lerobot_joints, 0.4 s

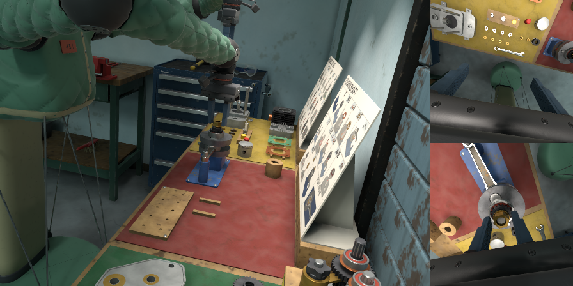R joints 105 37 -108 116 -84 76 0, 678 -71 152, 1 1 -100, -97 23 -1, 35. L joints 108 55 -87 120 -73 100 -113, 635 226 362, 0 0 -100, 0 -100 0, 110. Torso joints 688. Base. Camera 847 -1135 475, -15 93 -35, 97 20 11
{"right_j1.pos": 104.7, "right_j2.pos": 36.7, "right_j3.pos": -108.4, "right_j4.pos": 115.7, "right_j5.pos": -84.4, "right_j6.pos": 75.7, "right_j7.pos": 0.1, "right_grip.pos": 32, "left_j1.pos": 107.6, "left_j2.pos": 54.5, "left_j3.pos": -87.0, "left_j4.pos": 119.7, "left_j5.pos": -72.8, "left_j6.pos": 99.7, "left_j7.pos": -113.0, "left_grip.pos": 100, "t1.pos": 688.3, "forward.pos": 0.0, "left.pos": 0.0, "turn_left.pos": 0.0}

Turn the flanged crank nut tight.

{"right_j1.pos": 103.0, "right_j2.pos": 37.0, "right_j3.pos": -106.6, "right_j4.pos": 115.3, "right_j5.pos": -84.3, "right_j6.pos": 77.2, "right_j7.pos": -52.7, "right_grip.pos": 32, "left_j1.pos": 107.5, "left_j2.pos": 54.6, "left_j3.pos": -87.0, "left_j4.pos": 119.8, "left_j5.pos": -72.8, "left_j6.pos": 99.7, "left_j7.pos": -113.0, "left_grip.pos": 100, "t1.pos": 689.0, "forward.pos": 0.0, "left.pos": 0.0, "turn_left.pos": 0.0}
